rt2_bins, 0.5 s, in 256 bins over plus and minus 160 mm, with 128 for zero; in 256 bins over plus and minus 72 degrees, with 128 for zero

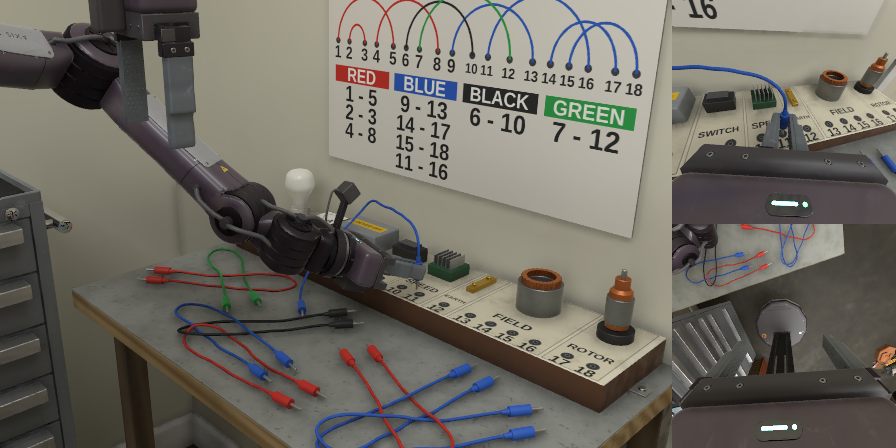R 303 -52 379, 0 0 -100, 0 -100 0, 110. L 719 109 83, 93 -11 -35, -11 -99 0, 11. Base. Camera 106 -675 512, 49 80 -34, 85 -52 0

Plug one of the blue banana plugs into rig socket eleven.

0 128 128 128 128 128 128 0 128 128 128 128 128 128 255 128 128 128
